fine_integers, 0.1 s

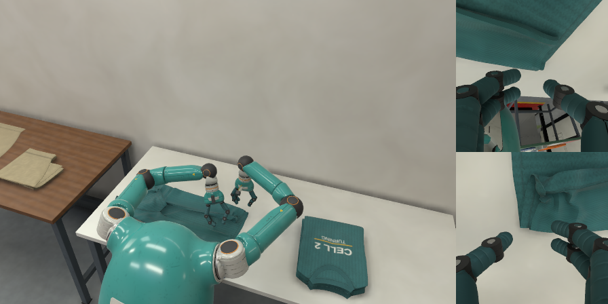R 552 -140 97, 0 0 -100, 7 100 0, 43, tips 0 -31 146, 12 29 147, -12 30 147. L 386 -74 103, -38 -34 -86, 37 -91 19, 25, tips 0 22 146, 12 -21 147, -12 -21 146. Base. Camera -655 -458 1319, 76 25 -60, 33 -94 2
55203,-13978,9685,1048,31382,40,4342,0,-3099,14571,1151,2941,14696,-1152,2964,14692,38626,-7385,10260,27514,4726,-6420,2518,0,2166,14553,1152,-2060,14678,-1151,-2063,14648,0,0,0

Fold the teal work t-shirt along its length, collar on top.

55192,-13964,9658,1044,31377,51,4359,0,-3151,14560,1151,2952,14689,-1151,2960,14712,37464,-9023,10520,28802,3051,-4747,2506,0,2218,14535,1151,-2049,14683,-1151,-2070,14631,-13,1,0
